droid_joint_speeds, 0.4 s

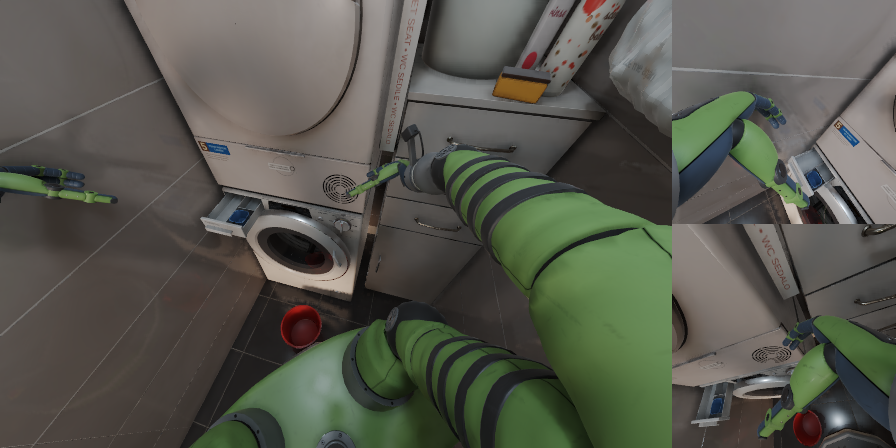R joints 52 -47 20 144 45 34 16, 390 -313 1090, 58 55 -61, 48 -83 -29, 118, tips 15 -28 141, 23 110 144, 6 110 144. L joints -6 -12 0 117 -17 21 58, 565 219 1170, 37 -64 -68, -85 -52 3, 112, tips 15 23 143, 23 -104 144, 6 -104 144. Torso joints 356. Camera 37 -37 1465, 56 -31 -77, -49 -87 0

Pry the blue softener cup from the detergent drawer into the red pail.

[0.00, 0.00, -0.01, 0.00, 0.00, 0.00, -0.01, 0.00, 0.000, 0.000, 0.000, 0.000, 0.000, 0.000, 0.000, 0.000, 0.000, -0.17, 0.22, -0.18, 0.29, 0.00, -0.78, -0.33, 0.34, 0.000, -0.022, 0.001, 0.000, 0.034, 0.000, 0.000, 0.034, 0.000, 0.000]
